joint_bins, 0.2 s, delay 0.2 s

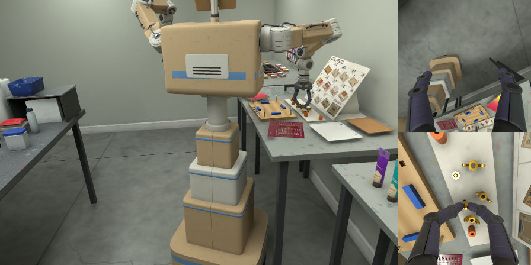R joints 96 46 -126 93 -58 2 -138, 389 -377 860, 0 0 -100, 8 -100 0, 6, tips 0 -10 144, 0 13 146. L joints 144 42 -143 90 -79 37 -64, 393 428 1130, 0 0 -100, 99 -12 0, 126, tips 0 75 146, 0 -74 147. Torso joints 554. Base. Camera -1276 -420 1412, 85 35 -40, 35 -93 -6

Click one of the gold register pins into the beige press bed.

133 115 138 125 117 135 156 0 128 128 128 128 128 128 128 128 128 127 128 128 128 255 128 128 128 128 128 128 128 128 128 128
